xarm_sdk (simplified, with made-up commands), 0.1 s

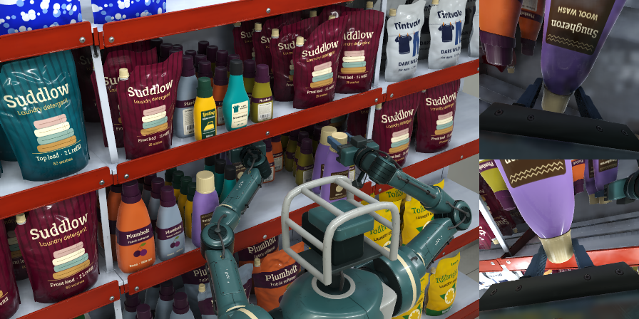R 401 -339 1291, 99 -17 0, 17 99 0, 47. L 689 -172 1223, 96 -27 0, 27 96 -1, 64. Base. Camera -830 854 2121, 73 -50 -47, -56 -83 0
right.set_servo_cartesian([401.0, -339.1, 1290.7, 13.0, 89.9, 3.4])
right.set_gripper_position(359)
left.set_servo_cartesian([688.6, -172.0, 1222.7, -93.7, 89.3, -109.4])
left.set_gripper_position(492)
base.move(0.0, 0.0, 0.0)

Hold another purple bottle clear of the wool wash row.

right.set_servo_cartesian([400.5, -338.8, 1291.9, 4.5, 89.6, -5.2])
right.set_gripper_position(284)
left.set_servo_cartesian([688.6, -172.0, 1223.7, -85.8, 89.3, -101.5])
left.set_gripper_position(183)
